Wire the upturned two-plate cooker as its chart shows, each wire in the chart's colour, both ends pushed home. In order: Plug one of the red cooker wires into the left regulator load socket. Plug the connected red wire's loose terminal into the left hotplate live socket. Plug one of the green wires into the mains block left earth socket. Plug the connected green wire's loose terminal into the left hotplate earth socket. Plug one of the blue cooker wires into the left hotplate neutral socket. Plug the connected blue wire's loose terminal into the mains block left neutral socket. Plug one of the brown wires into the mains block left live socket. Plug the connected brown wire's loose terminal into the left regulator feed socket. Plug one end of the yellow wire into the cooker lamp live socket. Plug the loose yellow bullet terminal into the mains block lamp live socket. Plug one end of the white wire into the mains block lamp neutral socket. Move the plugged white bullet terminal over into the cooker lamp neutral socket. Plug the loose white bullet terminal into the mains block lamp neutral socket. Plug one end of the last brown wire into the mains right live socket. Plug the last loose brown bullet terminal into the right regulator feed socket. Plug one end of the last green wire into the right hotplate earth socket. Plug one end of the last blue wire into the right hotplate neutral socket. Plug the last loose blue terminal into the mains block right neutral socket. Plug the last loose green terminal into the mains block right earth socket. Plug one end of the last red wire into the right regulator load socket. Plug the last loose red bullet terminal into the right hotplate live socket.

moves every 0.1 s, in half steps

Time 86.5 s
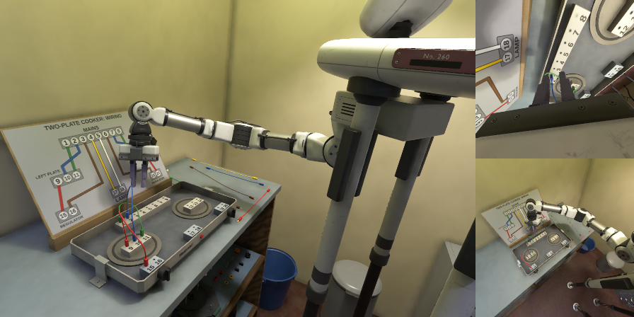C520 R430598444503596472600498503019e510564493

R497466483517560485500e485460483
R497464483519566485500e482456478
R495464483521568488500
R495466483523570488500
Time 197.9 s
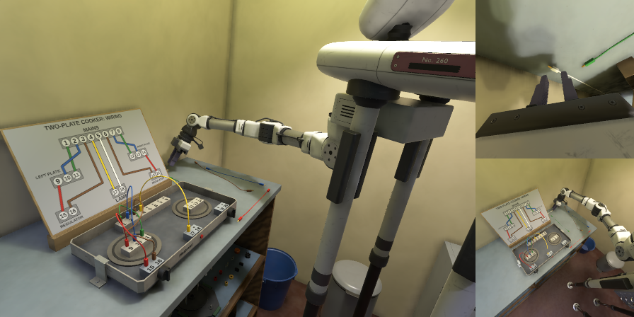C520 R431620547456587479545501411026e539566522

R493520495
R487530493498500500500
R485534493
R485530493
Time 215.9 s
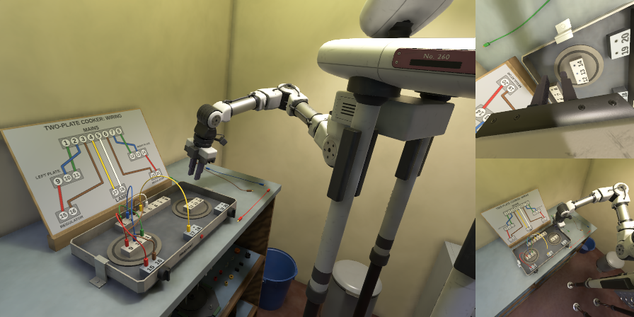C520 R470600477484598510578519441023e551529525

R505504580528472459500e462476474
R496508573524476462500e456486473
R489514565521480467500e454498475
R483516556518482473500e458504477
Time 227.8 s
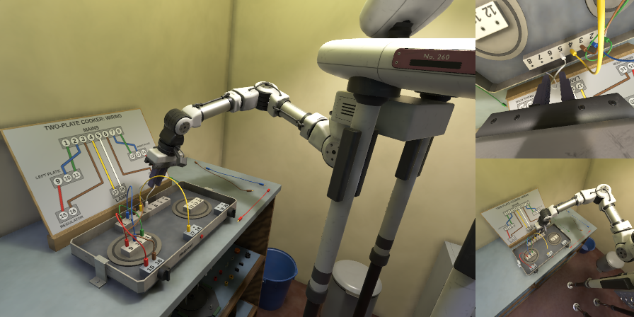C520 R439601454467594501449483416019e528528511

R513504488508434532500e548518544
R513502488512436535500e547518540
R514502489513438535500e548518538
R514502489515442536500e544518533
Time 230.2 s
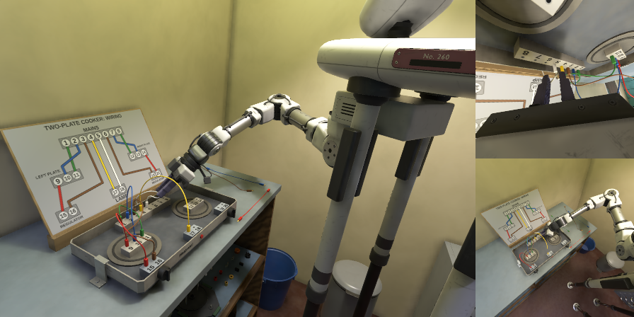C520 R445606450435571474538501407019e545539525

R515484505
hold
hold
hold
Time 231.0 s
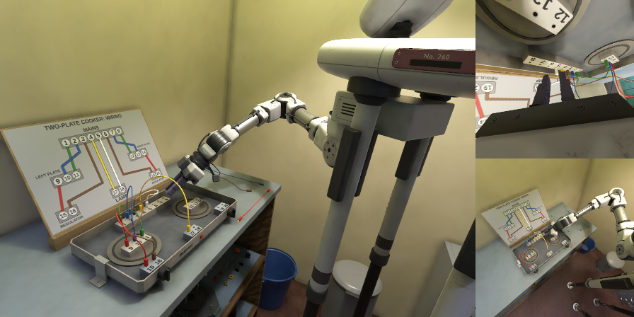C520 R452606453435571474538501407019e551538527

R519540508
R494544497e486534499
R473532491
R470516488
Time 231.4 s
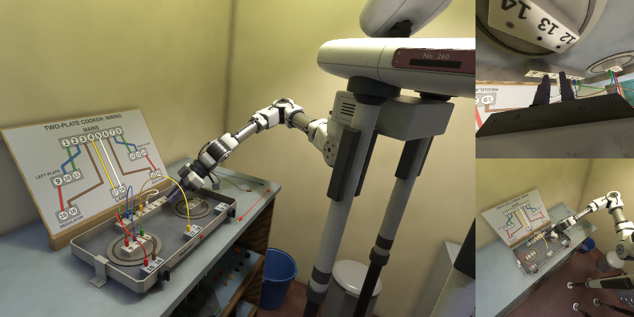C520 R451613452435571474538501407019e551544528

R479502492
R493500496
hold
hold
R489500496
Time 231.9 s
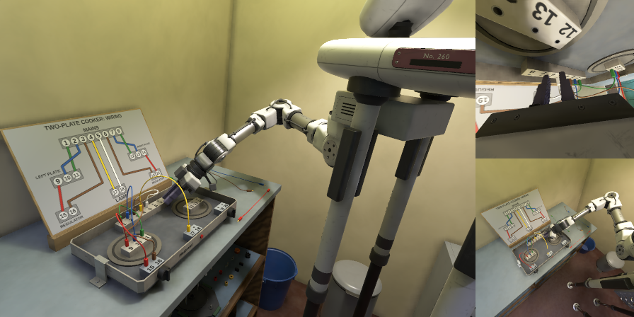C520 R449614452435571474538501407019e548544527

R476502489
R464502485
R462502484
R460502484e467502483
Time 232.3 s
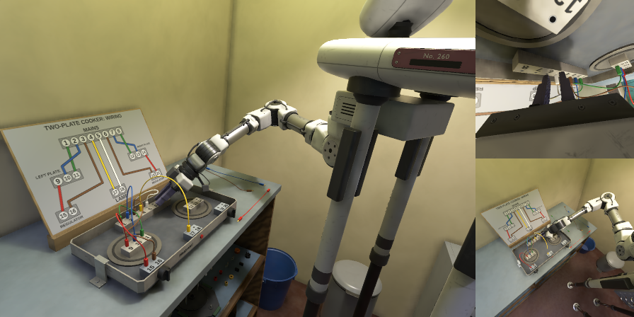C520 R442614449435571474538501407019e543546525

R462504484e469502484
R468506486e472502484
R478506489e480502488
R489504496
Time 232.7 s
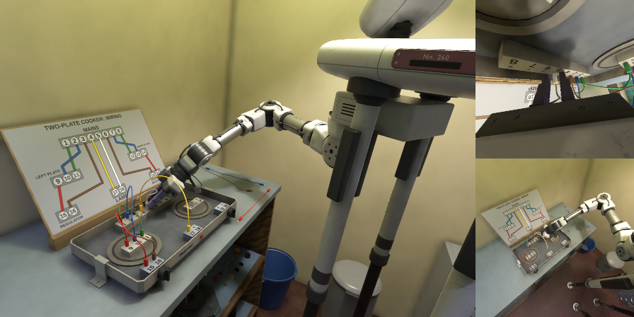C520 R436615446435571474538501407019e537546521

hold
hold
R500500502500500502481
hold
R500500500
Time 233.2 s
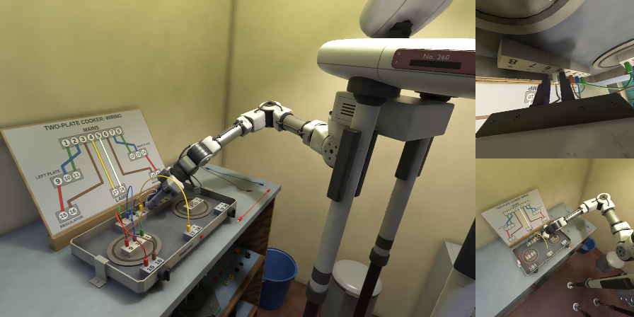C520 R436615447434571474538501407019e537547521

hold
hold
hold
hold
hold
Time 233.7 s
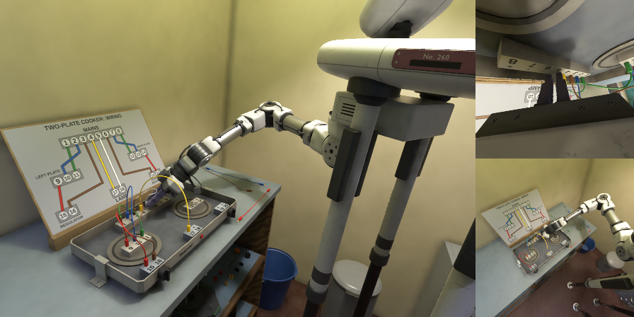C520 R436615446434571474538502407008e537547521

hold
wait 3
R500492500
R500486500
R500478500
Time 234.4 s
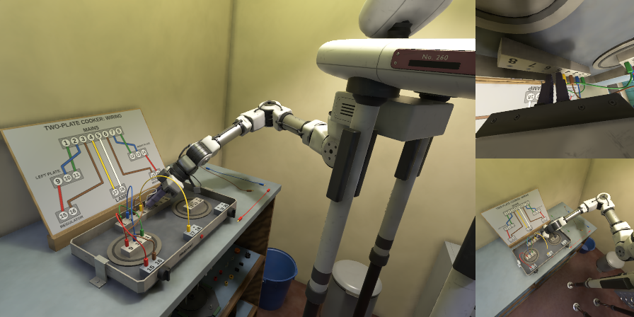C520 R436615446435571475538501407007e536546521

R502470498
R502468500
R502474500
R501482504500498498500
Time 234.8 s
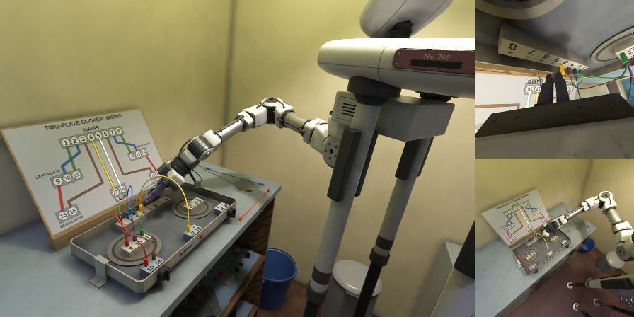C520 R436609446434571474538502407007e537543521

R505478507
R507462516500496500500e520456504
R510444522498494500500
R512420533500490500500
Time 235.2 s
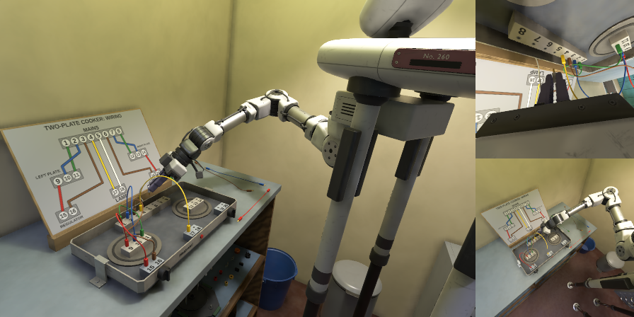C520 R438601450436571472541501409007e541535522

R515406538500488500500e554452515
R516396542500486500500e557480521
R516394542500484498500
R515392540500482498500
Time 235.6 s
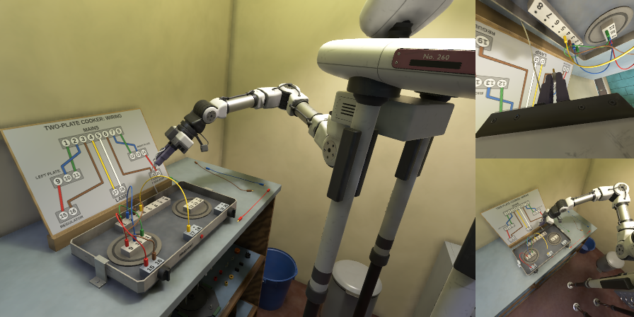C520 R441580458439572466550501413007e552529525

R513392535500482500500
R513392535498480500500e524506511
R513392535500480500500e515500505
R513390535500480500500e510496502
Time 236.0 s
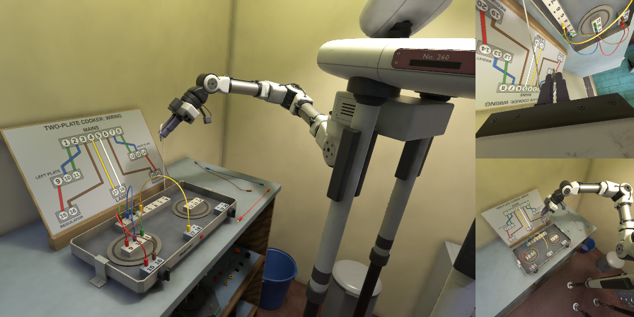C520 R444558465445572458561501421007e557529527

R517392536500482500500e506496501
R521392539500482500500e506488499
R529392540500482502500e509484498
R547390540499484506500e526484503
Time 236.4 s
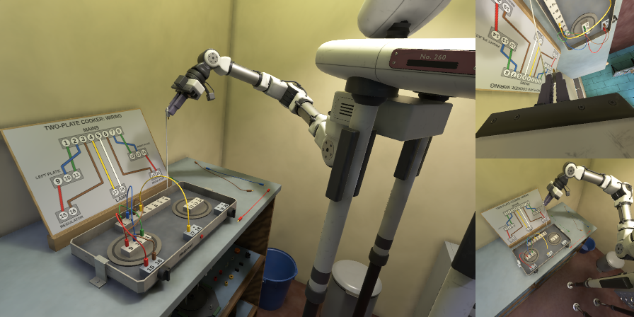C520 R448543474454575452570497429007e557528527

R570392540498486510500e547490511
R590400540497488514500e568500519
R511492496500500502500e500500500
R485504481500504502500
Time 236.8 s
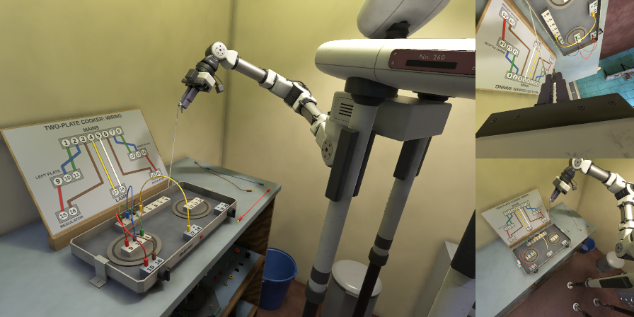C520 R454543477461578451573493432007e563527529

hold
hold
R510462502498500512500
hold
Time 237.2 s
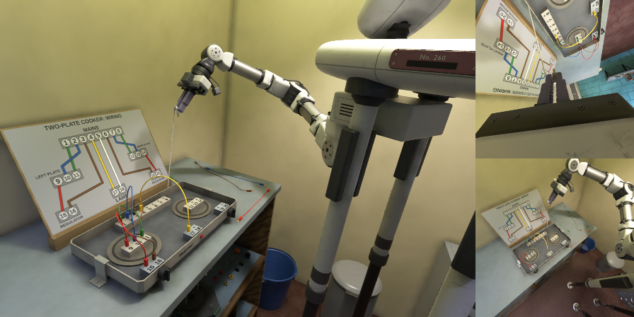C520 R454542477461578451573494432007e560527528

R505466497
R507468497
R508470500
hold
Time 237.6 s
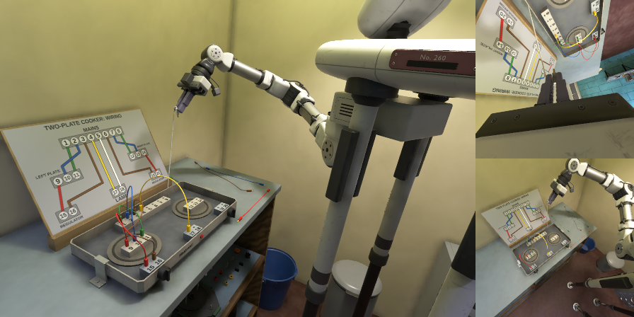C520 R454543477460578451573494432007e560527528

R506472499
hold
R504474499
hold
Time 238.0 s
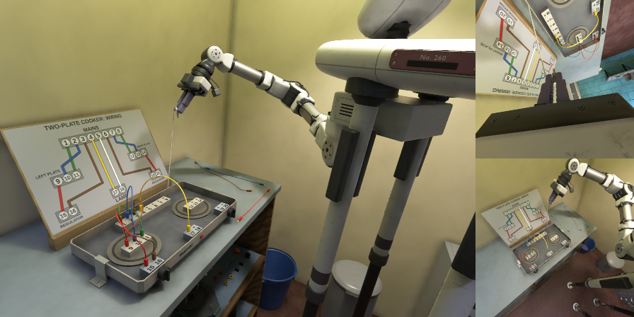C520 R454543477460577451573494432007e560528528

R506476499
R506474499
R501482506498502512500
R495494517497504518500
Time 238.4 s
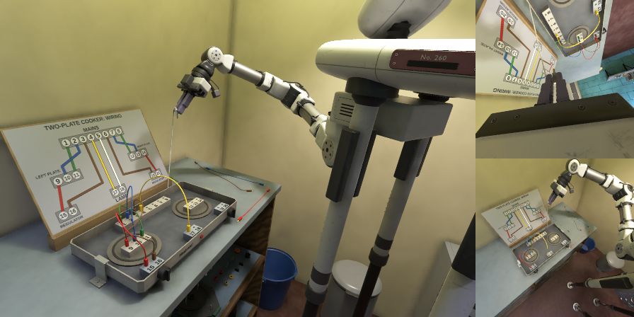C520 R454544477459577451573495432007e560529528

R491512535496506522500
R489528555497506524500e535550521
R498534571498502518500e537550519
R512534584498498510500e535550517
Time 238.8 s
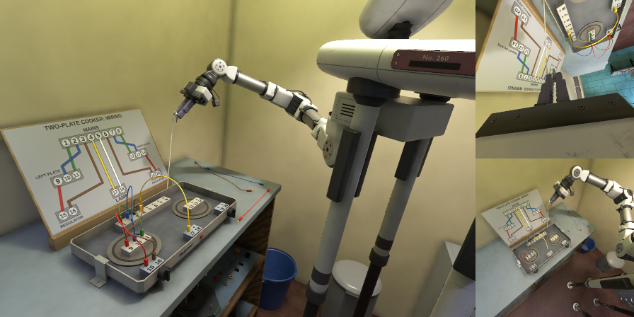C520 R451549487449570451571502430007e565537532

R523532588499496504500e530544514
R525536589500494500500e522542511
R527526589e523534507
R524542584500494498500e515532505
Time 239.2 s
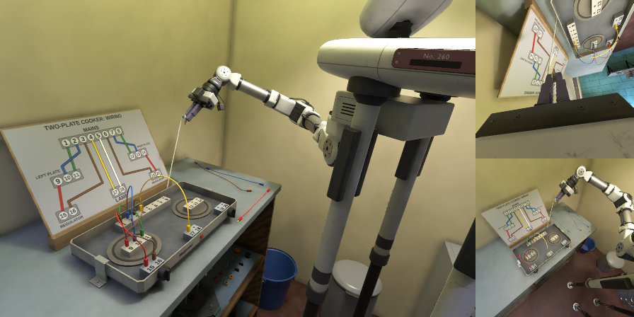C520 R457556506449569448573503432007e570546534

R523552582e513534505
R521558578500494500500e511532504
R524558576
R522558574502494500500
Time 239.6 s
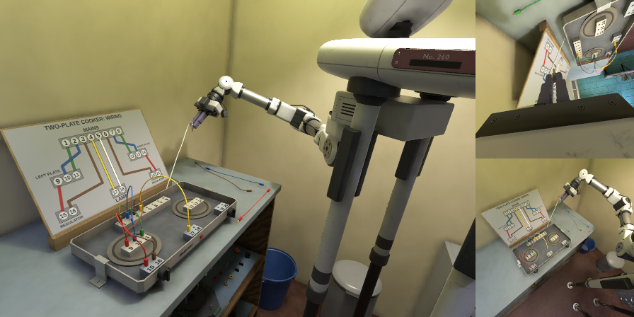C520 R461568522451569446576503435007e573553535

R521564569
R521566567500494498500e498528500
R522570565e498528500
R520570563500494500500e496528497
